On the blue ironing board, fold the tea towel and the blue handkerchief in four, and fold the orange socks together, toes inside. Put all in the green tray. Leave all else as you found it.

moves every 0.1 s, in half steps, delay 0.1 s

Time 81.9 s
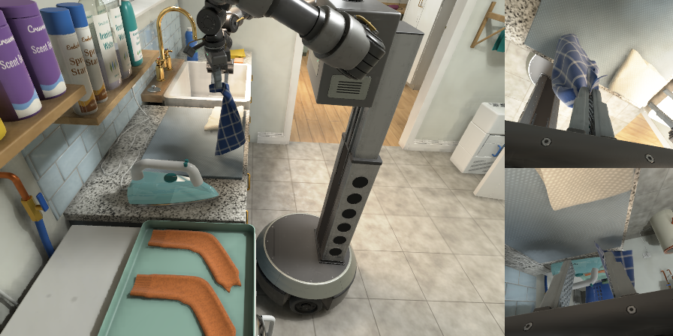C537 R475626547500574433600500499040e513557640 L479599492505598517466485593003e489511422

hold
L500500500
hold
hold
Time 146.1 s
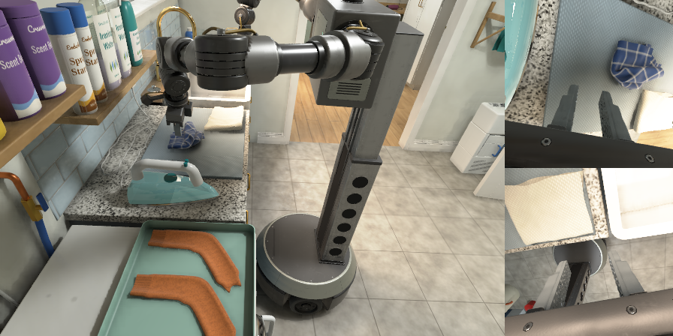C537 R498618596499598483501517598050e536531654 L449626463490595529500471596028e490547395

L509456384475442489500e525440477
L504472390483428490500e527450473
L499488399491422491500e527460475
L496498407497420492512e525482473
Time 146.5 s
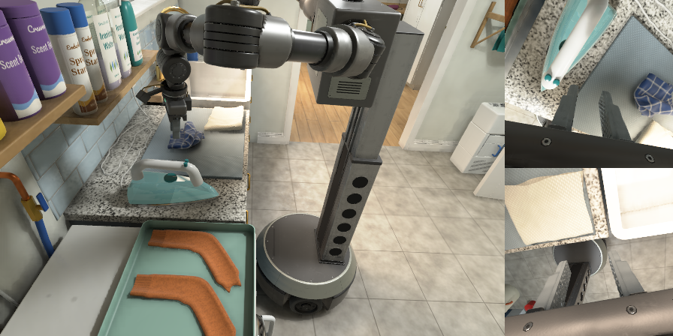C537 R498618596499598483501517598050e535531654 L450618441489599510458486590028e495535390

L494508407499420494500e524502468
L493516401499422494500e522514468
L492532390497430494500
L488548386499440494500
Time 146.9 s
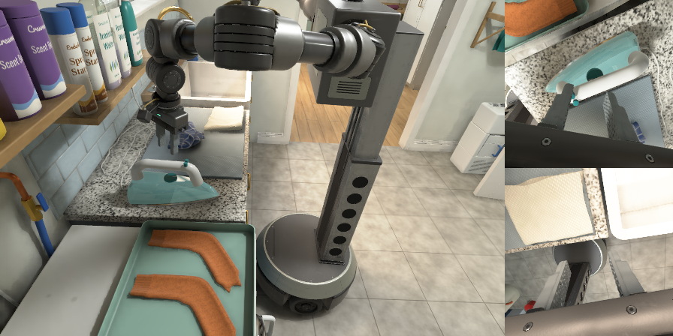C537 R498618596499598483501517598050e535531654 L449619422490599503417490554040e501534384

L486568388499460492500
L485578396499480492500
L486582404497494492500
L487578414497500492500
